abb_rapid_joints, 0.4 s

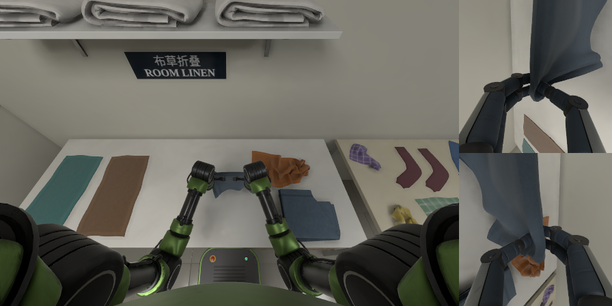R joints -20 -4 111 -1 -104 20, 512 -100 1026, 68 0 -73, 73 0 68, 4, tips 0 -10 142, 12 11 145, -12 12 145. L joints -20 -4 111 -1 -104 20, 511 103 1026, 68 0 -73, -73 -1 -68, 0, tips 0 7 141, 12 -8 144, -12 -9 144. Torso joints 807. Base. Head 0 55. Camera 105 0 1803, 57 0 -82, 0 -100 0
T_ROB_R: MoveAbsJ [-20.1,-3.8,111.0,-1.0,-104.3,19.8], vmax, fine, tool0;
T_ROB_R: g_MoveTo 4.1;
T_ROB_R: Set_thumb [0.0,-10.0,141.8];
T_ROB_R: Set_index [11.5,10.9,144.7];
T_ROB_R: Set_middle [-11.5,11.6,145.1];
T_ROB_L: MoveAbsJ [-19.6,-4.0,111.3,-0.8,-104.4,19.6], vmax, fine, tool0;
T_ROB_L: g_MoveTo 0.0;
T_ROB_L: Set_thumb [0.0,7.0,141.4];
T_ROB_L: Set_index [11.5,-7.9,143.9];
T_ROB_L: Set_middle [-11.5,-8.6,144.1];
Set_torso [807.4];
Set_base [0.0,0.0,0.0];
Set_head [0.0,54.9];

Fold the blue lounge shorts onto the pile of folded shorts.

T_ROB_R: MoveAbsJ [-20.1,-1.9,117.8,-3.9,-105.3,18.6], vmax, fine, tool0;
T_ROB_R: g_MoveTo 0.0;
T_ROB_R: Set_thumb [0.0,12.7,128.7];
T_ROB_R: Set_index [11.5,-7.4,135.9];
T_ROB_R: Set_middle [-11.5,-7.8,135.8];
T_ROB_L: MoveAbsJ [-19.7,-2.1,118.0,-3.7,-105.4,18.6], vmax, fine, tool0;
T_ROB_L: Set_thumb [0.0,-13.4,129.6];
T_ROB_L: Set_index [11.5,8.8,135.6];
T_ROB_L: Set_middle [-11.5,8.0,135.9];
Set_head [-0.1,54.9];
